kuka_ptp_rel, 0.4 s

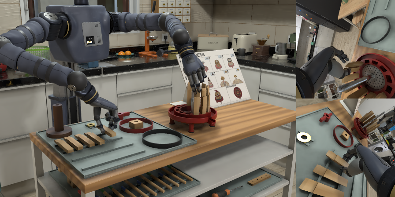R joints 60 70 -81 95 109 -44 -65, 501 -319 50, 13 -3 -99, 32 95 1, 17, tips 16 30 124, 24 62 125, 6 62 125, -10 40 61, -21 40 55. L joints 93 6 -104 57 78 -48 2, 711 -19 176, 22 27 -94, -63 77 7, 26, tips 15 -26 124, 23 -67 126, 6 -67 125, -10 -40 66, -21 -39 59. Torso joints 808. Base. Camera 1328 -1183 499, -57 78 -27, 81 59 0

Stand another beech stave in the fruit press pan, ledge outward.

R: PTP_REL {A1 7.22, A2 -1.55, A3 1.58, A4 -3.21, A5 10.99, A6 -8.31, A7 14.99}
R: GRIP(2.6)
R: SET_ring({ring_x -0.1, ring_y 1.0, ring_z -2.4})
R: SET_little({little_x -0.7, little_y -0.2, little_z -2.5})
L: PTP_REL {A1 6.14, A2 1.28, A3 2.34, A4 2.02, A5 5.39, A6 -4.05, A7 -2.62}
L: GRIP(25.5)
SET_torso({t1 -1.4})
